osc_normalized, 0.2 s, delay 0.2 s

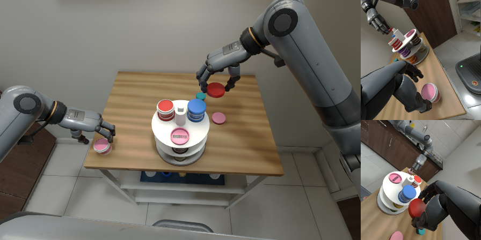R 507 -63 223, 1 1 -100, -3 100 1, 48, tips 16 15 124, 27 79 125, 6 78 124, -14 43 57. L 378 306 76, 1 -1 -100, -26 97 -1, 62, tips 17 -8 124, 27 -86 125, 6 -86 125, -13 -40 67. Base. Head 5 55. Camera 122 7 590, 57 5 -82, 9 -100 0

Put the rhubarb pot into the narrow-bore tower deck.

[-0.077, 0.282, 0.028, 0.000, 0.004, 0.165, 0.32, 0.000, 0.000, 0.000, 0.000, 0.000, 0.000, 0.000, 0.000, 0.000, 0.000, 0.000, 0.000, 0.000, 0.000, 0.000, 0.000, 0.000, 0.000, -0.30, 0.000, 0.000, 0.000, 0.000, 0.000, 0.000, 0.000, 0.000, 0.000, 0.000, 0.000, 0.000, 0.000, 0.000, 0.000, 0.000, 0.000]
